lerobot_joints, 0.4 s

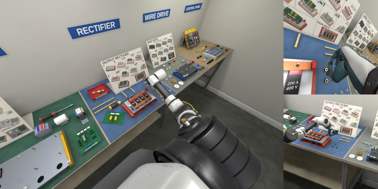R joints 17 38 77 22 -59 22, 508 -549 78, 3 -2 -100, 89 -45 4, 2, tips 18 34 106, 19 57 108, 6 44 65, -10 40 59, -21 40 53. Torso joints 447. Base. Head -40 48. Camera 52 -57 699, 51 -43 -74, -64 -77 0
{"j1.pos": 16.7, "j2.pos": 38.1, "j3.pos": 76.5, "j4.pos": 22.3, "j5.pos": -59.1, "j6.pos": 21.7, "grip.pos": 2, "thumb_x.pos": 17.6, "thumb_y.pos": 33.6, "thumb_z.pos": 106.2, "index_x.pos": 18.6, "index_y.pos": 57.5, "index_z.pos": 107.8, "middle_x.pos": 6.3, "middle_y.pos": 43.7, "middle_z.pos": 65.2, "ring_x.pos": -9.6, "ring_y.pos": 40.4, "ring_z.pos": 58.6, "little_x.pos": -21.3, "little_y.pos": 40.0, "little_z.pos": 53.0, "t1.pos": 447.4, "forward.pos": 0.0, "left.pos": 0.0, "turn_left.pos": 0.0, "pan.pos": -39.9, "tilt.pos": 47.8}

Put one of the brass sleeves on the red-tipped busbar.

{"j1.pos": 14.8, "j2.pos": 27.1, "j3.pos": 92.5, "j4.pos": 2.6, "j5.pos": -76.6, "j6.pos": 38.9, "grip.pos": 0, "thumb_x.pos": 18.0, "thumb_y.pos": 38.5, "thumb_z.pos": 104.2, "index_x.pos": 19.7, "index_y.pos": 50.8, "index_z.pos": 104.4, "middle_x.pos": 6.3, "middle_y.pos": 44.7, "middle_z.pos": 63.2, "ring_x.pos": -9.6, "ring_y.pos": 41.9, "ring_z.pos": 55.8, "little_x.pos": -21.2, "little_y.pos": 40.8, "little_z.pos": 51.9, "t1.pos": 447.3, "forward.pos": 0.0, "left.pos": 0.0, "turn_left.pos": 0.0, "pan.pos": -39.9, "tilt.pos": 47.8}
